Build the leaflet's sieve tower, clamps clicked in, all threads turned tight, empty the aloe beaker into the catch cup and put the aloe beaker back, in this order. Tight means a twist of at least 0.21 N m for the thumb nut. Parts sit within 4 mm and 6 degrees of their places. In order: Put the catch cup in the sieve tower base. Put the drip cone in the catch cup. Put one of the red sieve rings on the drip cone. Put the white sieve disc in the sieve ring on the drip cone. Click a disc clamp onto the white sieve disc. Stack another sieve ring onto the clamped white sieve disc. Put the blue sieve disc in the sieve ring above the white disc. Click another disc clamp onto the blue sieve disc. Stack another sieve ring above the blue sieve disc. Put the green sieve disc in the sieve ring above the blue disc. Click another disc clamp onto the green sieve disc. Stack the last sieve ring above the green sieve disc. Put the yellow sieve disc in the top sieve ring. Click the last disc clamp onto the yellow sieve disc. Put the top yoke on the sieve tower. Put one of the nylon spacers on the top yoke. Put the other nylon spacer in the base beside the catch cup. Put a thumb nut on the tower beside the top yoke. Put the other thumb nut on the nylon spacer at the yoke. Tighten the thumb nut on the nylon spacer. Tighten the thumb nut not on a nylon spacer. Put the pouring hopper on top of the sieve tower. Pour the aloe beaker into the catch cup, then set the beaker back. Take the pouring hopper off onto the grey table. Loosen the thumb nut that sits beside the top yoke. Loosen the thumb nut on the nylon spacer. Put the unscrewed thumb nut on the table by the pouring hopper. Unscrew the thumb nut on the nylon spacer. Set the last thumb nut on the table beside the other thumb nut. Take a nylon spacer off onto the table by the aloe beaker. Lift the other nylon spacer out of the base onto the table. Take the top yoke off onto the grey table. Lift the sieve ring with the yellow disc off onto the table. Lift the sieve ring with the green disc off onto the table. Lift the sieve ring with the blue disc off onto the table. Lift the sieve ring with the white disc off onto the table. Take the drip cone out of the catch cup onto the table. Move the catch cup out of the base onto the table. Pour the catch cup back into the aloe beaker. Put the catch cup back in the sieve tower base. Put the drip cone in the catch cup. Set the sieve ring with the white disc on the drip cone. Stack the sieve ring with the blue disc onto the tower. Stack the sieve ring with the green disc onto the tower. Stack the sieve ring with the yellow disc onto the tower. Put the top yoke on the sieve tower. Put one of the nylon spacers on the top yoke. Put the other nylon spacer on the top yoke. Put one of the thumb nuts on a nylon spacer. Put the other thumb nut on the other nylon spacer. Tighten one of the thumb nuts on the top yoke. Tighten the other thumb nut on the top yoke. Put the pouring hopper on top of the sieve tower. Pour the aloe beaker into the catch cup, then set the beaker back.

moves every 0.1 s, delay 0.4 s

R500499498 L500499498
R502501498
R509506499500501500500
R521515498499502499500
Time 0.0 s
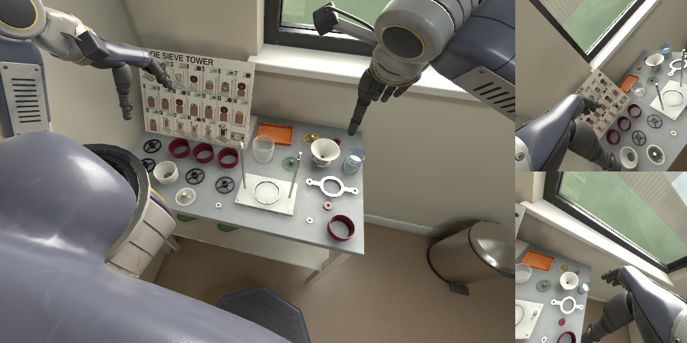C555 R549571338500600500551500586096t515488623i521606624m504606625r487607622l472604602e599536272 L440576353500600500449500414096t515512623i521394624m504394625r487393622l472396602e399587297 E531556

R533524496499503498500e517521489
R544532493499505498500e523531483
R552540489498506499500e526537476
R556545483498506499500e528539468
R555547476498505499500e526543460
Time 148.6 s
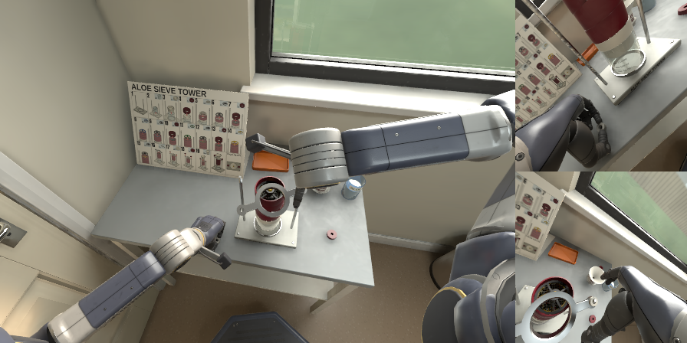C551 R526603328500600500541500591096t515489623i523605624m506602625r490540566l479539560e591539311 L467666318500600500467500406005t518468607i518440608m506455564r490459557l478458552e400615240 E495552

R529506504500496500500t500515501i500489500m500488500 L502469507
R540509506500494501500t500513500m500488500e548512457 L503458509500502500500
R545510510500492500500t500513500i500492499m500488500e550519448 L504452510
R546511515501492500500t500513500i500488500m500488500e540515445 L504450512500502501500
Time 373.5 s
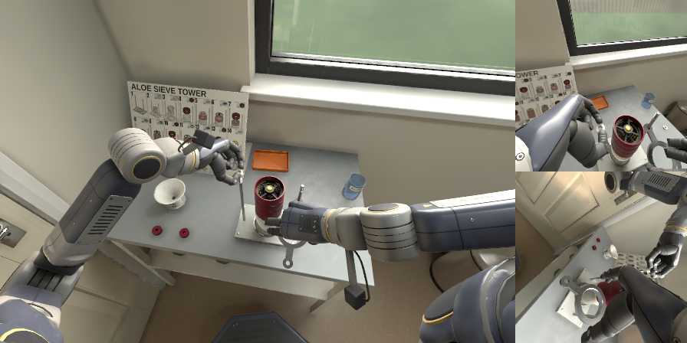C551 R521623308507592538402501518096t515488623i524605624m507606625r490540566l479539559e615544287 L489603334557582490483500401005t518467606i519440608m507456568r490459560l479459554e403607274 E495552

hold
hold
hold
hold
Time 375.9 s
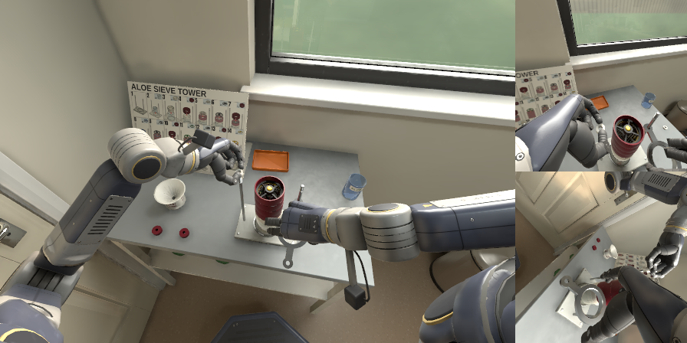C551 R521623308507592538402501518096t515488623i524605624m507606625r490540566l479539559e615544287 L489603334557582490483500401005t518467606i519440608m507456568r490459560l479459554e403607274 E495552

hold
hold
hold
hold
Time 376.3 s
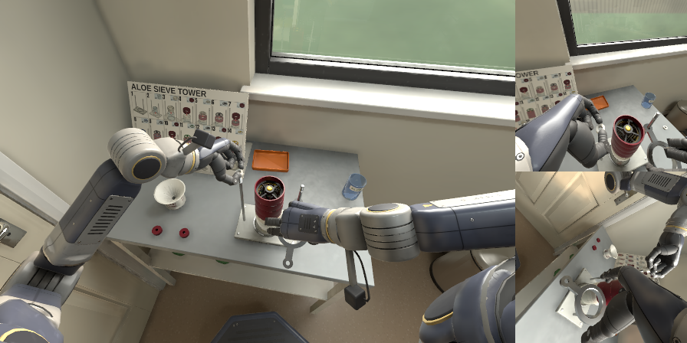C551 R521623308507592538402501518096t515488623i524605624m507606625r490540566l479539559e615544287 L489603334557582490483500401005t518467606i519440608m507456568r490459560l479459554e403607274 E495552

hold
hold
hold
hold
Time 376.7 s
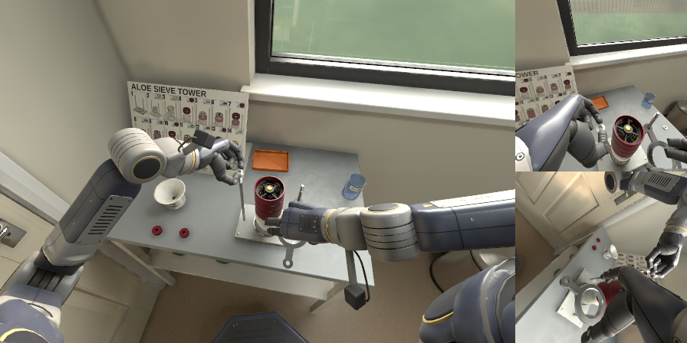C551 R521623308507592538402501518096t515488623i524605624m507606625r490540566l479539559e615544287 L489603334557582490483500401005t518467606i519440608m507456568r490459560l479459554e403607274 E495552

hold
hold
R499505502495502502500t500503501i500497501m500496500 L493501496500499500500
R499510505490504504500 L485505492
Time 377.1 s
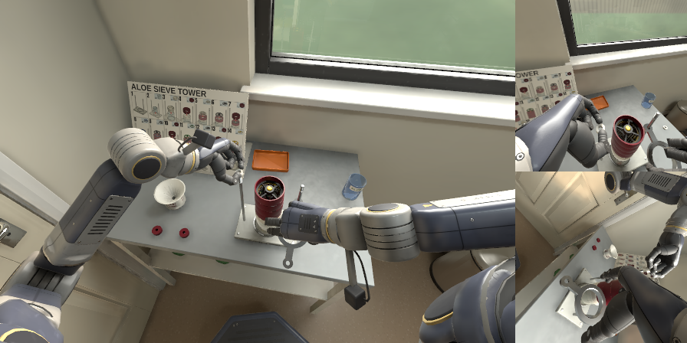C551 R521623308507592538402501518096t515488623i524605624m507606625r490540566l479539559e615544287 L488603334557582490483500401005t518467606i519440608m507456568r490459560l479459554e403607274 E495552

R499512506493503503500 L477514488500498500500
R500512504 L473524484500497500500e500521455
R500508501 L476534483500497500500e510525446
R500503499500500500500 L483542485500497500500e521527444
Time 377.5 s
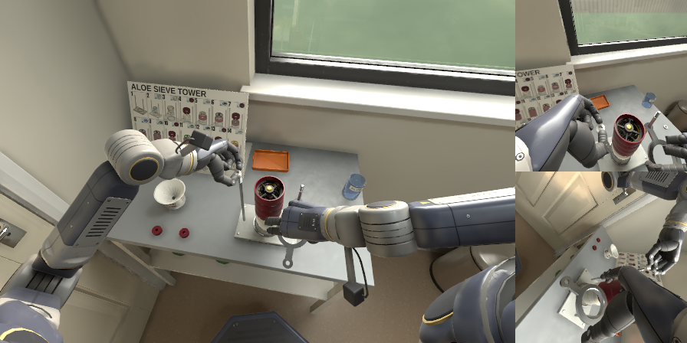C551 R520624308506594533402500520096t515489623i524604625m507605625r490540566l479539559e614544287 L486603333557582491484500401005t518467606i519440608m507456568r490459560l479459554e403607273 E495552

L489541488500497500500e526522451
L492535491500497501500e524515460
L493529493500497501500t501499500i500504498e518508469
L494526493
